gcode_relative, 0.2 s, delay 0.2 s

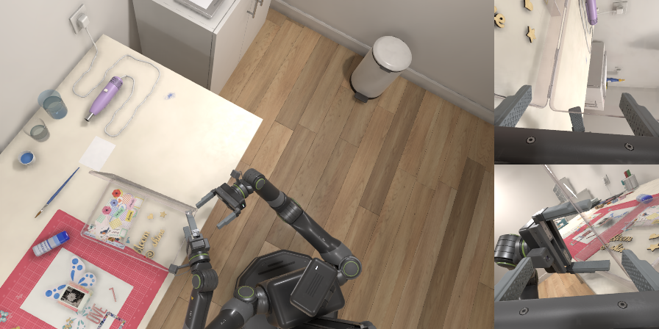R 420 308 841, -39 92 3, 82 36 -45, 110. L 417 386 832, 97 1 -25, 25 -14 96, 109. Camera 192 449 2116, 27 -24 -93, -30 -94 15

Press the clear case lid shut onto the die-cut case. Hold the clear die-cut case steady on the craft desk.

T1 G91 G1 X5.2 Y-5.6 Z-24.0 A-1.8 B-3.6 C2.5 S110.0
T2 G91 G1 X0.0 Y0.0 Z0.0 A0.0 B0.0 C0.0 S110.0
